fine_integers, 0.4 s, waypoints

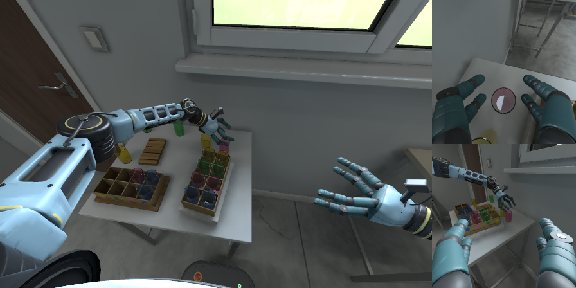R 371 -248 264, 57 79 -22, 81 -58 -2, 112, tips 19 -66 131, 19 66 131, -19 66 131, -19 -66 131. L 628 46 126, 21 -71 -68, -96 -28 0, 61, tips 19 39 131, 19 -39 131, -19 -39 131, -19 39 131. Base. Camera 130 12 629, 65 11 -75, 16 -99 0
37064,-24812,26433,-18628,-9374,-14729,11170,1858,-6585,13116,1857,6570,13121,-1857,6570,13121,-1857,-6569,13122,62848,4634,12568,20055,-15023,8845,6129,1857,3872,13120,1857,-3877,13129,-1857,-3902,13128,-1857,3862,13140,0,0,0

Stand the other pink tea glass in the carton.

37079,-24802,26430,-18622,-9382,-14743,11170,1858,-6583,13117,1857,6567,13123,-1857,6567,13123,-1857,-6567,13123,62879,4610,10735,20070,-15003,8838,6139,1857,3892,13121,1857,-3911,13130,-1857,-3870,13158,-1857,3843,13134,-3,8,1
